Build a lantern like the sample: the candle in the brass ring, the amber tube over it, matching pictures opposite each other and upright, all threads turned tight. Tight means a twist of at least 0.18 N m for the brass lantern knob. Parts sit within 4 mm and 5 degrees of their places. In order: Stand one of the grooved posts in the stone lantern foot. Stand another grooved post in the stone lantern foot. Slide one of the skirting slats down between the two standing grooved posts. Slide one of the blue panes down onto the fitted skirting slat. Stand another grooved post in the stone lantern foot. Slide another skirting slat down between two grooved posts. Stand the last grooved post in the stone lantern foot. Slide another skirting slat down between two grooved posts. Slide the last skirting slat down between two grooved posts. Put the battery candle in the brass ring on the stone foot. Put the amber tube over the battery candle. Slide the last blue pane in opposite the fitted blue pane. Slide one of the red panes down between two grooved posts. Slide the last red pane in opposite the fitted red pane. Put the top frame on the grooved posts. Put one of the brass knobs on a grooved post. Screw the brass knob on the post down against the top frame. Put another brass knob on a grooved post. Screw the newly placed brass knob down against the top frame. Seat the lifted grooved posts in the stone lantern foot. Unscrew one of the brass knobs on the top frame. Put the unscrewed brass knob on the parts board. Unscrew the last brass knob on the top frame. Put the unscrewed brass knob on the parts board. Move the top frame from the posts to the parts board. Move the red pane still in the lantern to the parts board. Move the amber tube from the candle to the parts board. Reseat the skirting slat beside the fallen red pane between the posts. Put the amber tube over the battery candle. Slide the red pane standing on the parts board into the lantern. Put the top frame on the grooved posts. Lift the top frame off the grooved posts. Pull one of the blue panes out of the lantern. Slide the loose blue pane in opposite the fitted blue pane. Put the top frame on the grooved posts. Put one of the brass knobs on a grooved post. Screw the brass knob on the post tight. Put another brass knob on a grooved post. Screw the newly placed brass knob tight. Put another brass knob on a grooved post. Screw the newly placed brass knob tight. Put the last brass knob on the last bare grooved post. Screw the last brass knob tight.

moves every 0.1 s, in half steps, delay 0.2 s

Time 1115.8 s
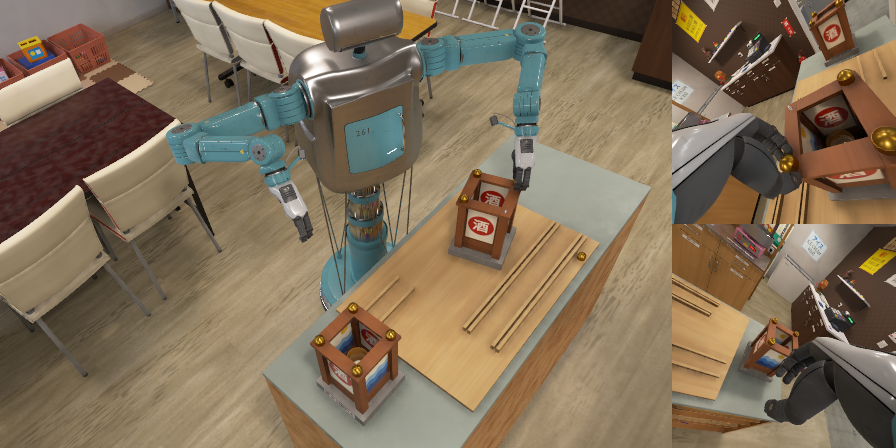C547 R455738469500600500541500409035t515522624i524572625m507571625e380704524 L609764525500600501497499600025t515471624i523431625m506432625e631705618

L501498498498498499500t500496499i500503499m500503499e500508500
L502500501500540500500t501489497i499505498m500506498
L502502501502570501500t501487496i499506498m500508498
L502500501502580501500t501487496
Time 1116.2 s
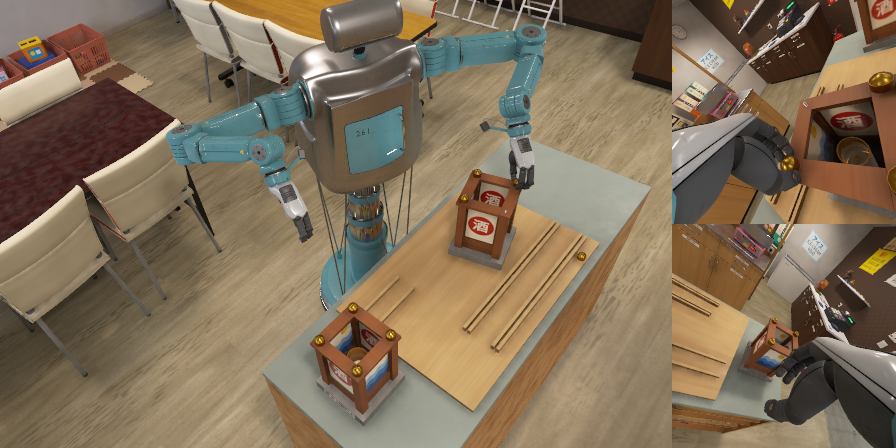C547 R455738469500600500541500409035t515522624i524572625m507571625e380704524 L609763525500600500479500598021t515470624i524435625m506434625e631706616

L503500499499582502500t500487496i499507498m500507498
L503500499500584500500t500486495i499508498
L501500498498588499500
L501500498500594500500m500507497
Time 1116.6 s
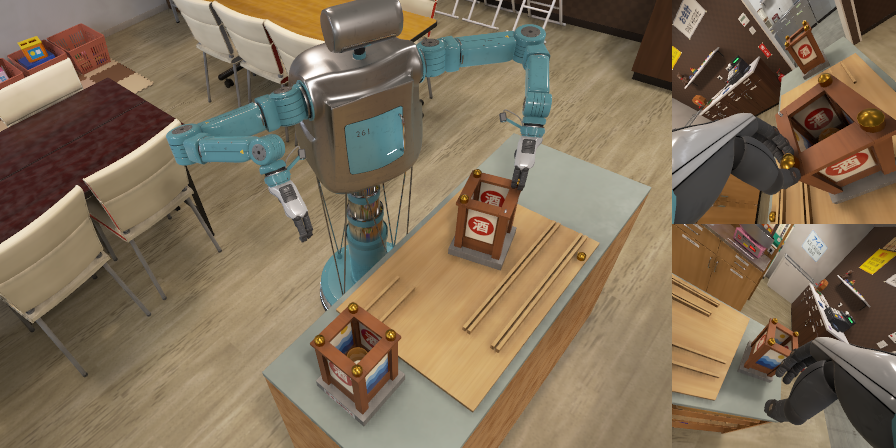C547 R455738469500600500541500409035t515522624i524572625m507571625e380705524 L610763525500600501535499594018t517468624i524435625m506436625e631706617

L501500498500600500500t499486496
L499500497500608500500e491504408
L498500499500612500500
L498500499500612500500
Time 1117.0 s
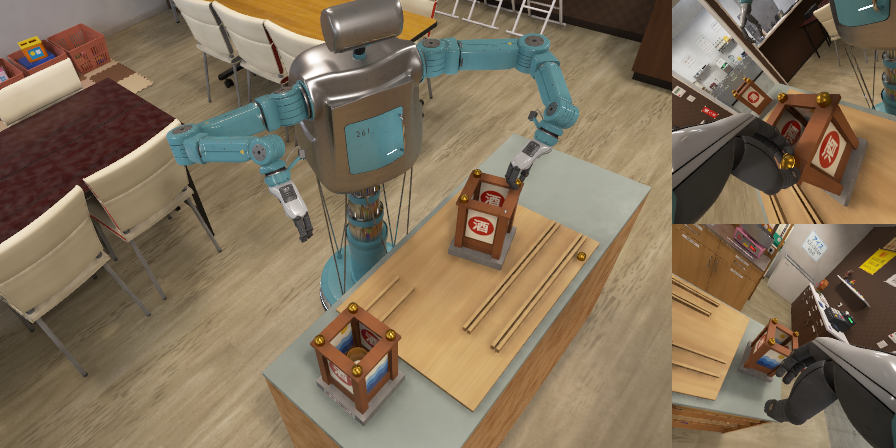C547 R455738469500600500541500409035t515522624i524572625m507571625e380705524 L610764525500600501587500549017t517468624i524436625m506436625e631708606

L498500499500612500500t499486496i499506499e469494400
L500500500501614498500
L500500500501614496500t499488496i499505499m500506498
L500500500501612496500t499490497m500506498e461488429
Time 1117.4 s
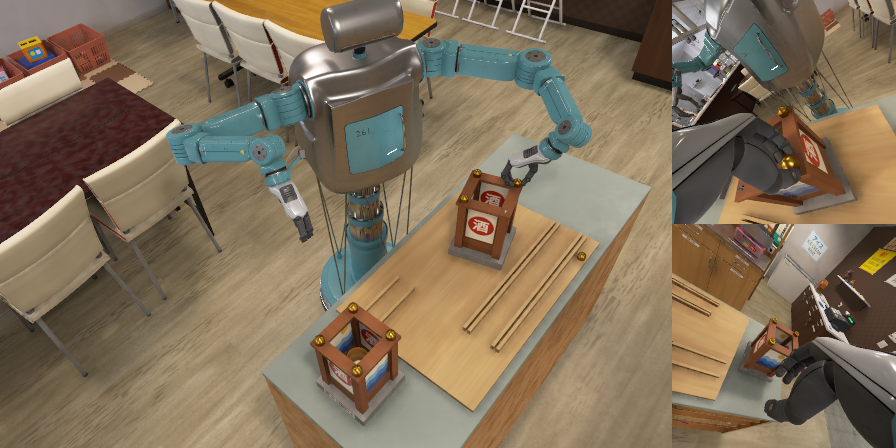C547 R455738469500600500541500409035t515522624i524572625m507571625e380704524 L610763524499600499595501470017t516468624i524436625m506436625e627708585

L500500500501586498500t499495498i499502499m500503499
L500500500501542498500t500499500i500500499m500501500
L502500501501484498500t500501500i500499500m500499500e503492508
L502500501501432498500t500501500i500498500m500498500
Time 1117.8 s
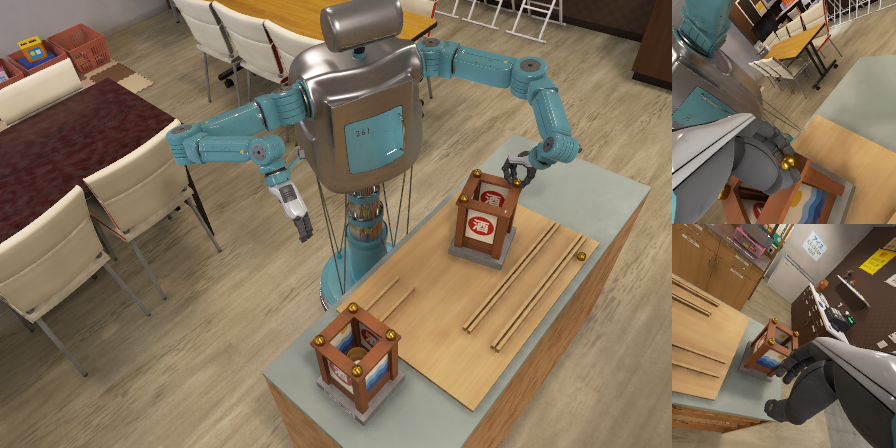C547 R455738469500600500541500409035t515522624i524572625m507571625e380704524 L609763524500600500555500416018t516469624i524436625m506436625e619706570

L502500501501400498500t500502500i500498501m500498500
L501500503500390500500t500502500i500497500m500497500e539504576
L501500503500388500500t500506500i500496500m500495500
L501498503500388500500
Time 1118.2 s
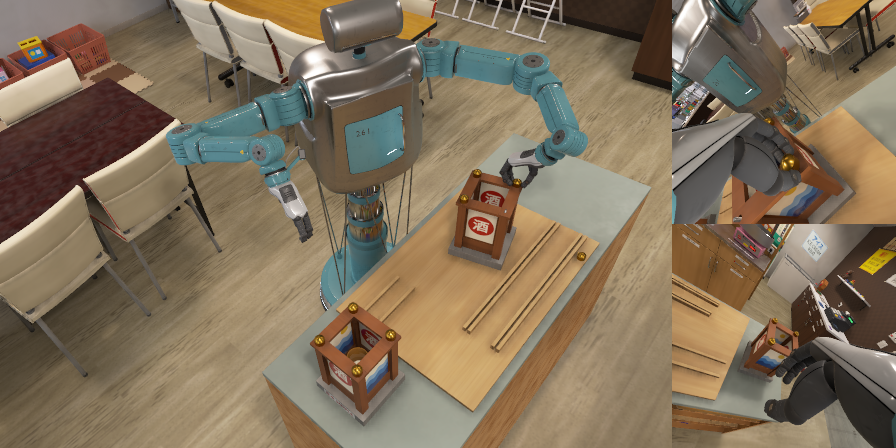C547 R455738469500600500541500409035t515522624i524572625m507571625e380704524 L610764524501600501589499454023t516471624i525433625m506433625e623707576

L501500503499388502500m500498500e529496608
L499500502497388501500i499499500
L499498502498390499500
L499498502498396499500
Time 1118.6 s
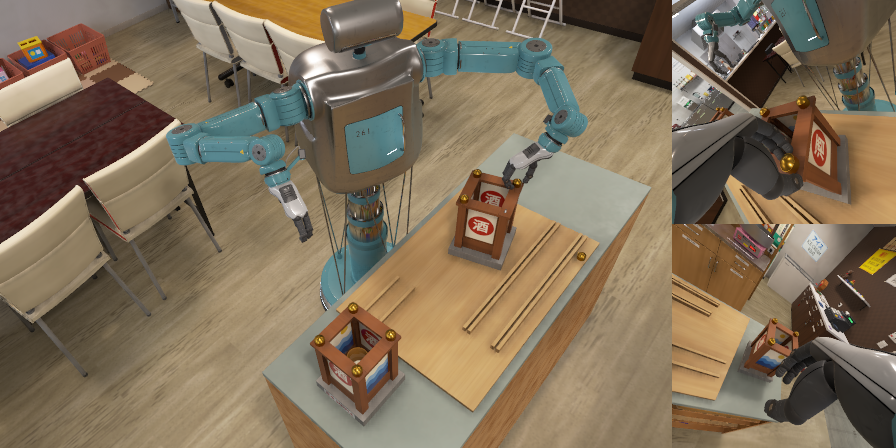C547 R455738469500600500541500409035t515522624i524572625m507571625e380704524 L610764525501600501594499534032t515476624i524430625m506429625e630706596

L500500500497404501500
L498500499499412502500t500495499i500502499m500502499e500488545
L497500501499418502500t499500500i501500500m500501500
L496498500499420502500t500496500i500502500m500502500
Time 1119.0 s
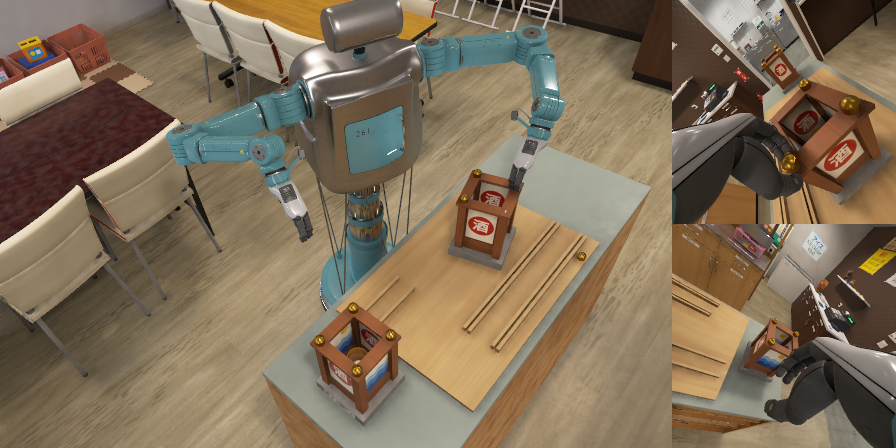C547 R455738469500600500541500409035t515522624i524572625m507571625e380705524 L610764525500600501547499588032t515476624i524429625m506429625e631705614

L498500499500418500500t500498501i500502501m500503501
L501500498500418500500t500497500i500504500m500504500e500510485
L501498496498442499500t500496500i500505500m500505500
L501498498498478499500t500498500i500502500m500502500
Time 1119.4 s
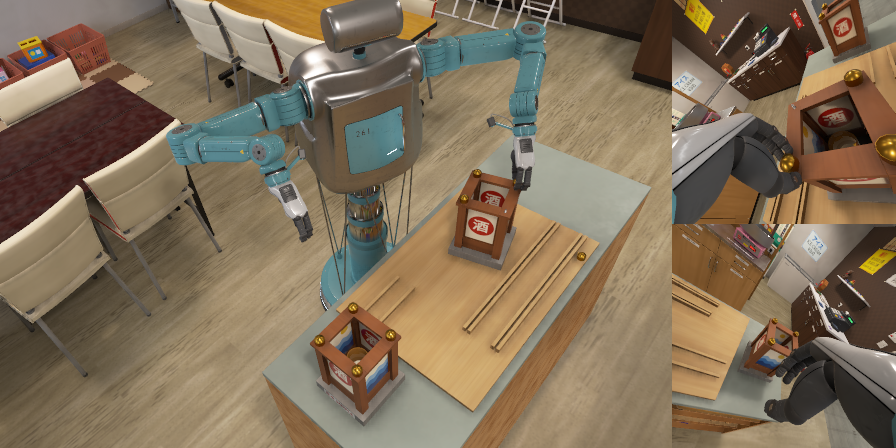C547 R455738469500600500541500409035t515522624i524572625m507571625e380705524 L609763525500600501490499599026t515473624i524432625m506432625e631704617

L502500501500522500500t501492498i499503499m500503499
L502502501502560501500t501486496i499505498m500505497
L502502501500580500500t501484495i499506498m500507497
L503500499499584502500i499508498
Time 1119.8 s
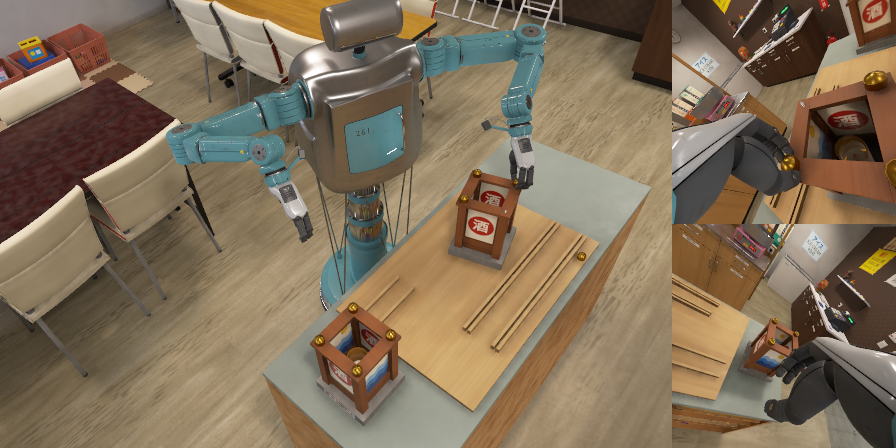C547 R455738469500600500541500409035t515522624i524572625m507571625e380704524 L609763525500600501485499599020t516470624i523435625m506435625e631705616

L503500499500582500500
L501500498498586499500m499507498
L501500498498592499500t499486496
L501498498500598500500
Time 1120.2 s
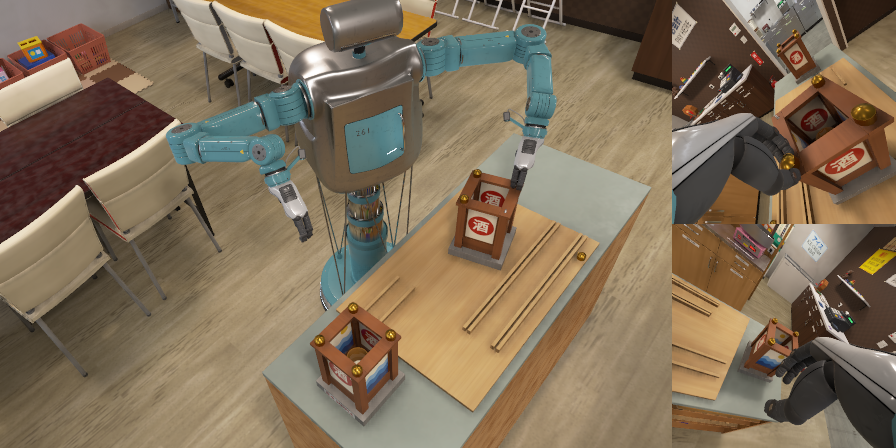C547 R455738469500600500541500409035t515522624i524572625m507571625e380704524 L610764525500600501544499590018t516469624i523435625m507436624e631706616

L501500498500604500500
L501500498500610500500
L499500497500614500500e479504395
L498500499503614499500
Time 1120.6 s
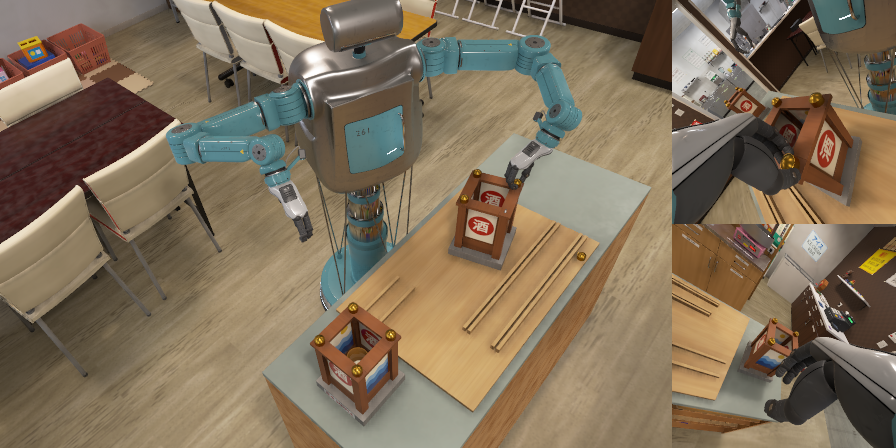C547 R455738469500600500541500409035t515522624i524572625m507571625e380704524 L610763525500600500592500538018t516469624i523435625m506436625e631708603

L498500499501612498500e465490398
L500500500501612498500
L500500500501614496500
L500500500501604496500e466486439
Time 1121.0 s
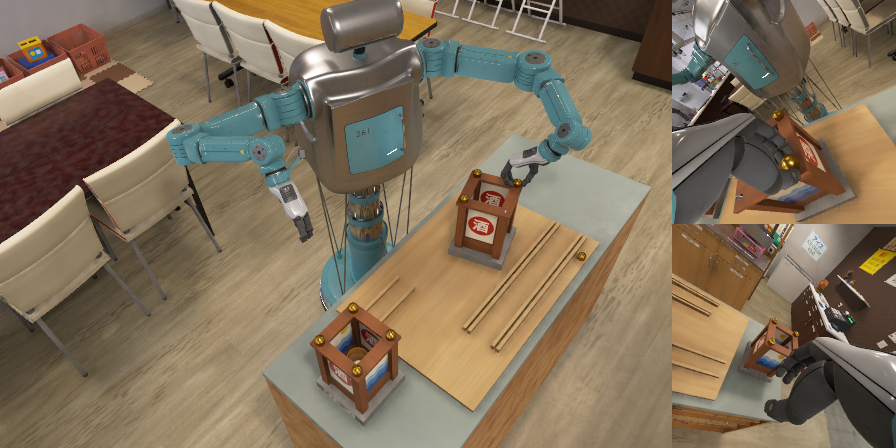C547 R455738469500600500541500409035t515522624i524572625m507571625e380704524 L610763524499600499591500458018t516469624i523435625m506436625e625708582

L500498500503564497500
hold
hold
Lt499487496i499507498
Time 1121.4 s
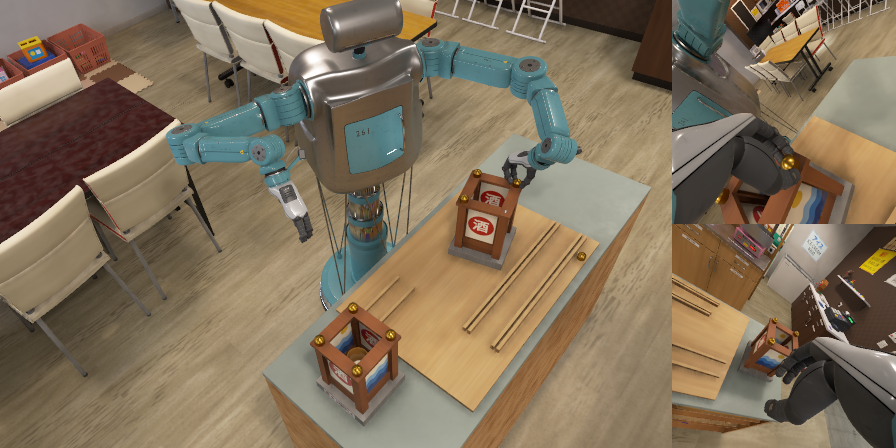C547 R455738469500600500541500409035t515522624i524572625m507571625e380704524 L609763524500600500553500415018t516469624i523436625m506436625e619706570

hold
Lt499491497i500505499m500504498
L500500500500498500500t500497500i500501500m500501500
L500500500500486500500t500501500i500499500m500499500
L501500503498448499500i500498500m500499500
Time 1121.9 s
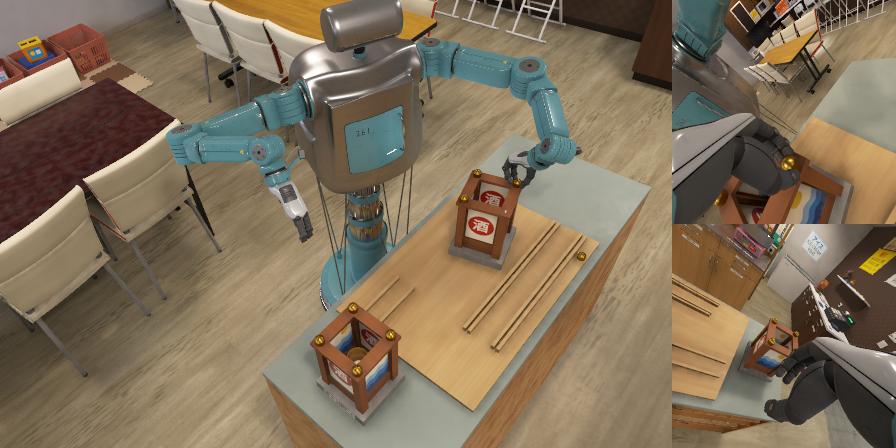C547 R455738469500600500541500409035t515522624i524572625m507571625e380704524 L610763524501600500552500415018t515469624i523436625m506436625e619706569

L501500503498410499500t501502500i500498500m500498500e532504551
L502500501499392502500t501502500i500497500m500498500
L502500501499388502500t500505500i500496500m500496500e538500584
L502500501500388500500t500505500
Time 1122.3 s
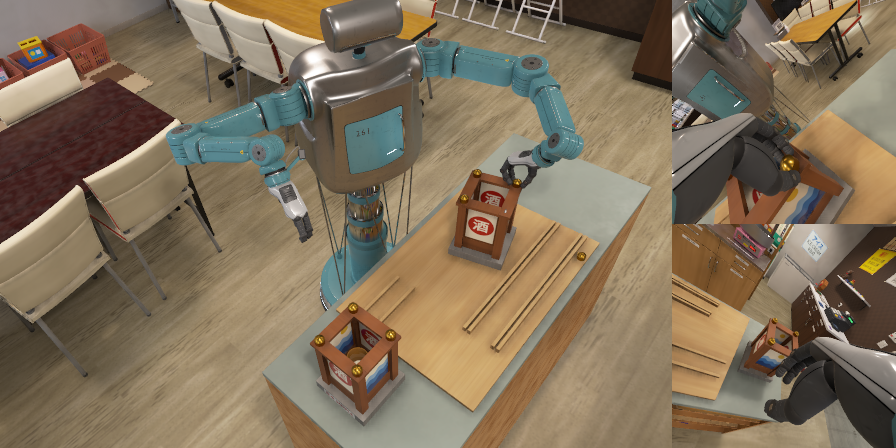C547 R455738469500600500541500409035t515522624i524572625m507571625e380704524 L610764524501600500579499439022t515471624i524434625m506434625e622707575

L499498502500388500500t500504500
L499498502499388502500i500499500e524496604
L499500502497390501500m501499500
L499500502497398501500t500501500
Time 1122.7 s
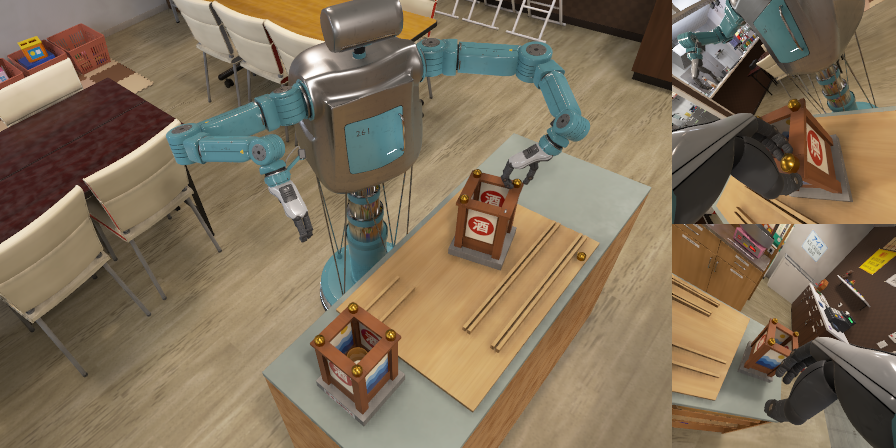C547 R455738469501600500541500409035t515522624i524572625m507571625e380704524 L610763525501600501599499516031t515476624i524430625m506430625e629707594

L499500502498404499500t500499500m500501500
L498500499500410500500t500498500i500501500
L498498499499416502500t501492499i500503500m500504499e499490536
L497500501499420502500t501490498i499505499m500505498
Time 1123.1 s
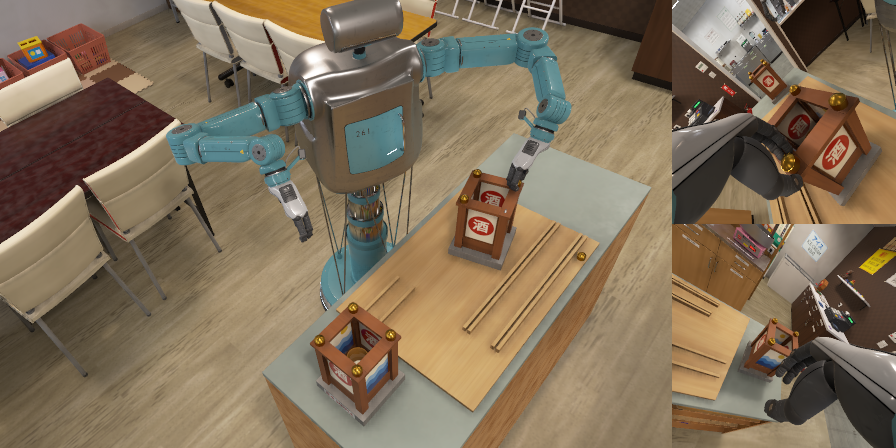C547 R455738469500600500541500409035t515522624i524572625m507571625e380705524 L610764525501600501560499580032t515476624i524430625m507429625e631706612

L497500501500420500500t500501500i500501500m500501500
L498500499500418500500t499504501i500504500m500503501
L501498498498426499500t499504501i500498501m500499501e500512483
L501498496497458501500t500495499i500502500m500502499
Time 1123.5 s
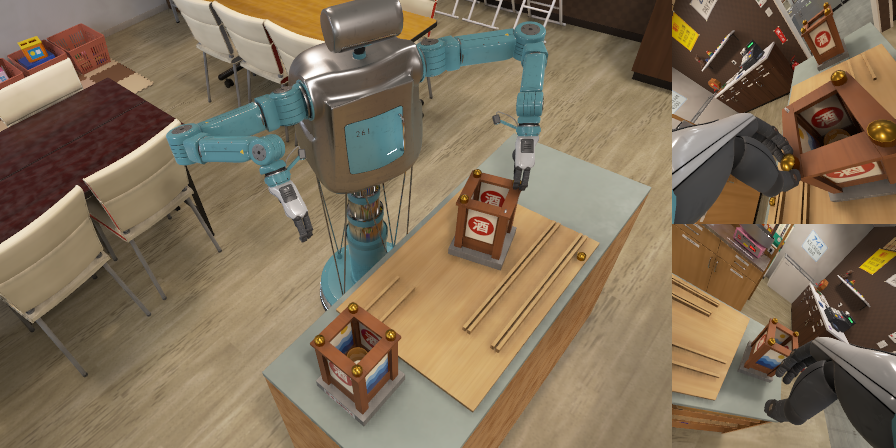C547 R455738469500600500541500409035t515522624i524572625m507571625e380705524 L609763525500600501505499600022t516470623i523433625m506433624e631704618

L503500499499498502500t501486497i499505499m500506498
L502500501500542500500t501483496i499508498m500507498
L502500501500572500500t501486496m500506498
L503500499500584500500t500486496i499508498m500506498
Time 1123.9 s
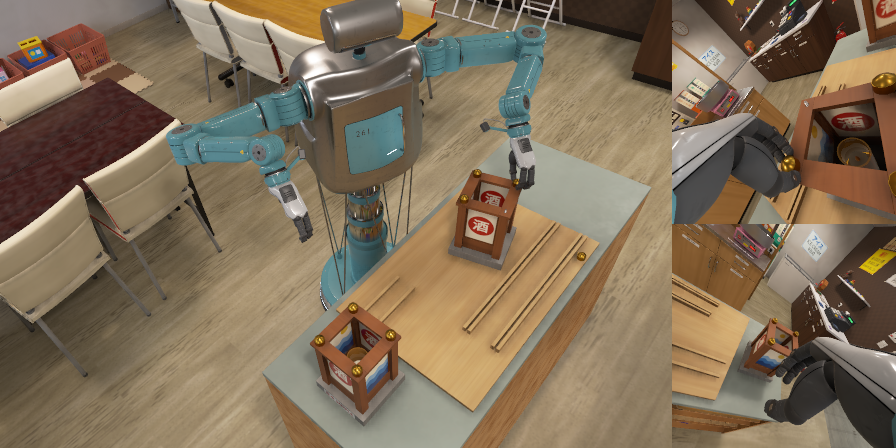C547 R455738469500600500541500409035t515522624i524572625m507571625e380705524 L609763525499600501474499597020t515470623i523434625m506435624e631706616

L503500499500584500500m500507498
L503500499498584499500
L501500498498588499500
L501500498500594500500
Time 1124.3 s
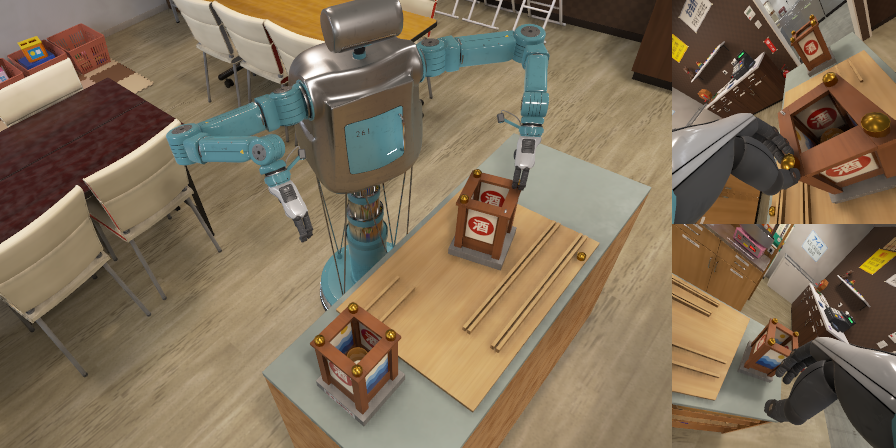C547 R455738469500600500541500409035t515522624i524572625m507571625e380705524 L609763525500600501530499595018t516468623i523435625m506436625e631706617

L501500498500602500500
L501500498500608500500
L501500498501612498500e483502396
L498500499501614498500
